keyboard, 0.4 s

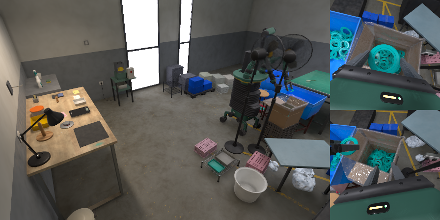R 1620 1134 2423, 49 82 -30, -52 -1 -85, 43. L 1853 1181 2479, 29 83 -48, -85 0 -52, 104. Base. Camera 2080, 0 53 85, 100 0 0

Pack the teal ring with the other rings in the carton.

L> d15 f74 s53 i2 e3 j1 x10
